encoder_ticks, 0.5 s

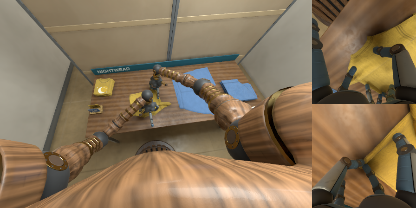R joints 24 52 -87 60 58 -71 -60, 750 -106 30, 1 8 -100, -14 99 8, 0, tips 0 -11 177, 116 0 177, 0 7 174, -116 0 177. L joints 41 22 -92 102 22 -100 -32, 486 -12 61, 0 0 -100, -5 100 0, 80, tips 0 50 179, 146 0 157, 0 -50 179, -146 0 157. Torso joints 546. Base. Camera 100 -11 970, 44 -7 -89, -16 -99 0
2326,2640,1059,2728,2713,1244,1367,0,0,-11,177,116,0,177,0,7,174,-116,0,177,2515,2299,1003,3209,2302,907,1685,80,0,50,179,146,0,157,0,-50,179,-146,0,157,546,0,0,2048

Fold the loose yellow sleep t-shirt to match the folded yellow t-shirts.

2384,2623,1018,2821,2686,1226,1415,0,0,12,160,115,0,177,0,-22,151,-116,0,177,2600,2276,910,3254,2276,891,1697,80,0,50,179,146,0,157,0,-50,178,-145,0,157,546,33,0,2046
